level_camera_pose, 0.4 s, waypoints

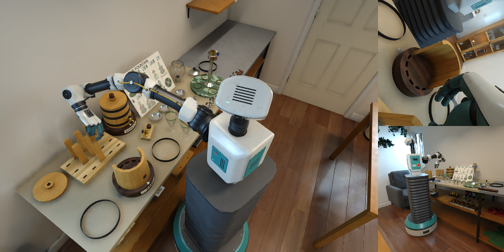R -446 826 680, -13 92 -37, 92 -3 -40, 34, tips 15 22 125, 24 71 126, 6 71 125, -10 40 66, -22 39 60. Base. Camera 1857, 2 74 68, 100 -3 0
R388706420487592463592497460034t500500500i500500500m500500500r500500500l500500500 B500500500

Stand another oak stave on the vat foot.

R384715420483590459586493449035i499500499l500500499
